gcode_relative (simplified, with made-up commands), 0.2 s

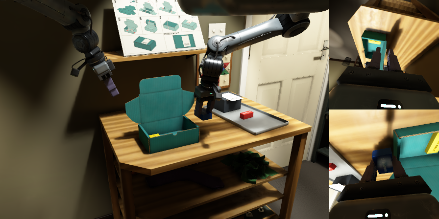R 388 -133 912, 24 1 -97, -2 100 0, 44. L 473 216 1033, -1 -36 -93, 100 -2 0, 22. Base. Camera -427 384 1308, 86 -36 -37, -40 -92 -3

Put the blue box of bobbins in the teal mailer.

T1 G91 G1 X6.7 Y50.6 Z-0.3 A0.0 B0.0 C-0.9 S34.1
